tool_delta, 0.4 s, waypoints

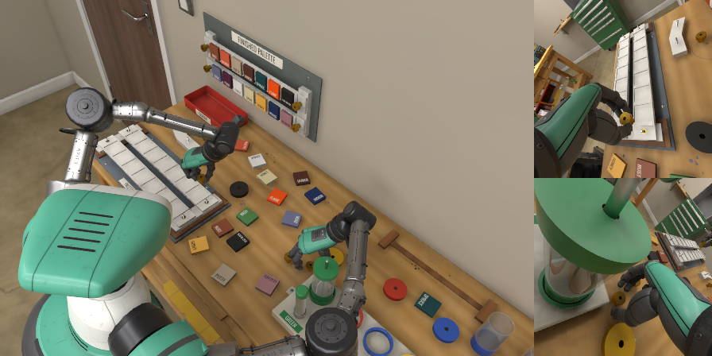R 109 1016 627, 0 100 0, -100 0 4, 38, tips 15 21 125, 23 73 125, 6 73 126, -10 41 67, -22 39 60. L -193 906 850, 0 100 -1, 92 0 -39, 16, tips 15 -32 124, 24 -63 125, 6 -63 125, -10 -43 56, -22 -42 51. Base. Camera 1042, -1 73 68, 100 1 0

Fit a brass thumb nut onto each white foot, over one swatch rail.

R500500500500500500477t500511500i500489501m500489500r500500500l500500500 L500499500500500500485t502479492i498510497m500510496r500500500l501501501 B500500500
